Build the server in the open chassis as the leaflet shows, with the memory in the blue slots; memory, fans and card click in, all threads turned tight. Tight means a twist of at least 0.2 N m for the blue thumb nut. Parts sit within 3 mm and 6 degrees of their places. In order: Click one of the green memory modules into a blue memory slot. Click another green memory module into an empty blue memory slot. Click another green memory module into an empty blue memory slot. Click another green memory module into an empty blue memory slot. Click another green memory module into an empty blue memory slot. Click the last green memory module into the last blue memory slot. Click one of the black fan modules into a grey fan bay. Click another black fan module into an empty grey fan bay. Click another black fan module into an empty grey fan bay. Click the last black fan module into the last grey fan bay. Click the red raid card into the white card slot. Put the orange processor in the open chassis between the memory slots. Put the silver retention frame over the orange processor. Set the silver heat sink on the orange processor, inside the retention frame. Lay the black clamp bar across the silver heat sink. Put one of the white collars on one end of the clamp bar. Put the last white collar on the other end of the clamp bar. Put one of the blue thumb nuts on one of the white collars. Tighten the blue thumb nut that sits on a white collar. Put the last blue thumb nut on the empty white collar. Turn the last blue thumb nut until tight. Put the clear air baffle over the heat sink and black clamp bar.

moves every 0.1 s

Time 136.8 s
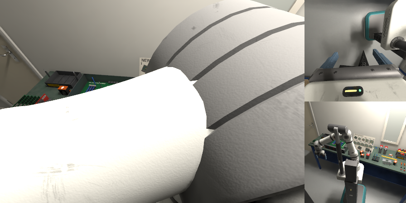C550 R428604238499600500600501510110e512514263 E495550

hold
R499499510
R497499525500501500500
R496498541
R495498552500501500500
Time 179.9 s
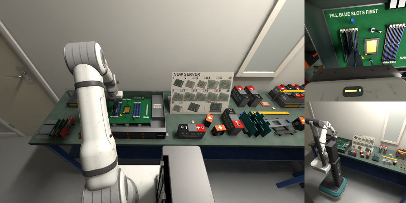C545 R437668404500600500600500499003e450544340 E410546

R499512500
R500517500
R500519500
R500521500
R500524500
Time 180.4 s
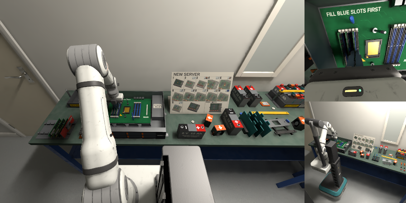C545 R437673405500600501600500499003e449548343 E410546

R500524500
R500519500
R500510500
R500500500
R500498500
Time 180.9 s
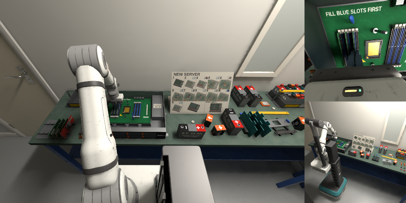C545 R437674405500600501600500499003e450547342 E410546

hold
hold
R500498500499500500510
R500498500499500500507
hold
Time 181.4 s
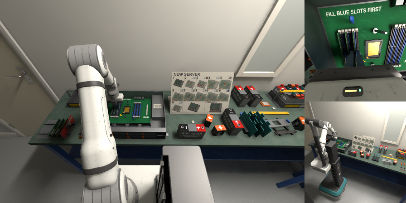C545 R437673405500600501600500499013e450547342 E410546

hold
hold
hold
R500485500
R499469499
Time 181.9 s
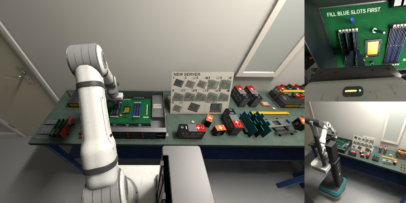C545 R437670404500600500600500499010e450547341 E410546

R494453498
R487450494
R474455490
R462466484500500500508
R451480480
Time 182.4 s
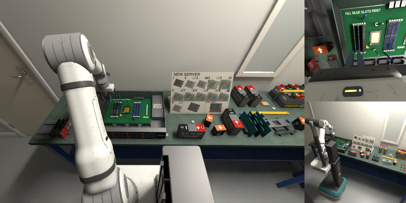C545 R425649399500600500600500499013e447536329 E410546

R447491478
R446498478
R446500478
R445500477
R445501477
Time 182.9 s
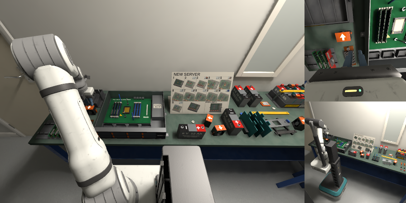C545 R397647388500600500600500499018e435535323 E410546

R445500477
R446500478
R446500478
R446500478
R445501477
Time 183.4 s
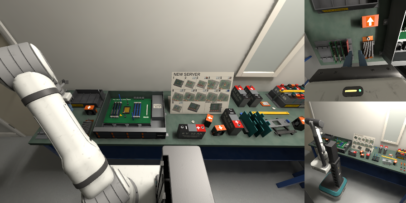C545 R370648377500600500600500499018e422538319 E410546

R445501478
R446504477
R448508478
R455522481
R465534486500500500500
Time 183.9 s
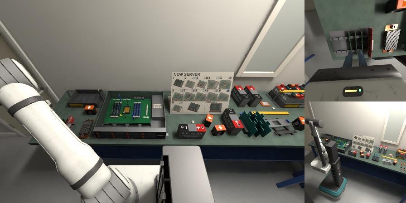C545 R344654367500600500600500499018e407547316 E410546

R479539492
R490533496
R498519499
R500507500
hold
hold
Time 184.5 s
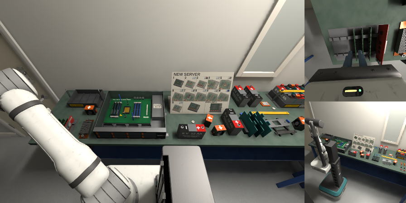C545 R340665365500600500600500499018e400555318 E410546

hold
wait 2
R501512502
R501524504
R501530503
R500525502
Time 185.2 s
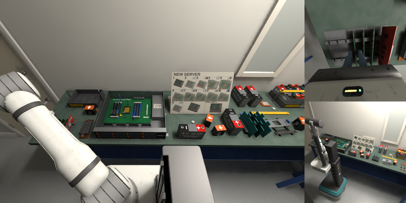C545 R340674366500600500600500499018e399559320 E410546

R501514500
R500505500
hold
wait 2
R500500500500500500482
hold
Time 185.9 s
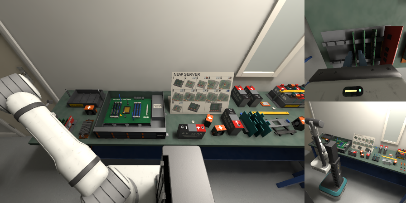C545 R340676366500600500600500499018e398561321 E410546

hold
hold
hold
hold
hold
hold
